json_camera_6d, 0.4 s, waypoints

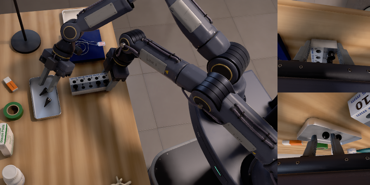R -325 -24 1217, -48 81 34, 80 56 -22, 31. L -115 -46 1264, -43 52 74, 25 85 -46, 60. Camera 1941, 11 -49 -86
{"right": {"position": [-0.325, -0.024, 1.217], "rotation": [0.368, -0.167, 0.915, 0.796, 0.565, -0.217], "gripper": 0.031}, "left": {"position": [-0.115, -0.046, 1.264], "rotation": [0.866, 0.013, 0.500, 0.251, 0.854, -0.456], "gripper": 0.060}}

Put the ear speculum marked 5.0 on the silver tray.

{"right": {"position": [-0.314, -0.049, 1.175], "rotation": [0.412, -0.234, 0.881, 0.796, 0.563, -0.223], "gripper": 0.031}, "left": {"position": [-0.115, -0.046, 1.264], "rotation": [0.867, 0.013, 0.498, 0.250, 0.854, -0.457], "gripper": 0.054}}
